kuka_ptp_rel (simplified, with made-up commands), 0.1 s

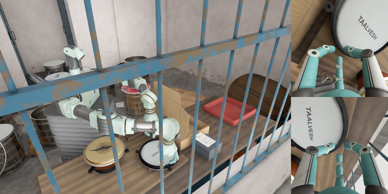R joints 93 34 -100 38 -110 109 -146, 631 -382 100, -5 12 -99, 41 -90 -13, 29, tips 0 -22 147, 19 11 147, -20 11 146. L joints 92 -13 -95 55 -114 94 -27, 539 -176 98, 6 -13 -99, 40 -91 14, 29, tips 0 23 147, 19 -11 147, -19 -12 147. Torso joints 270. Base. Camera 652 -1050 822, -14 88 -46, 99 13 -6

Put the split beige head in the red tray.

R: PTP_REL {A1 1.29, A2 -0.11, A3 -0.54, A4 -0.15, A5 -0.19, A6 1.38, A7 -0.68}
R: GRIP(28.5)
L: PTP_REL {A1 0.80, A2 0.04, A3 1.20, A4 -0.05, A5 -0.69, A6 1.69, A7 -0.75}
L: GRIP(29.0)
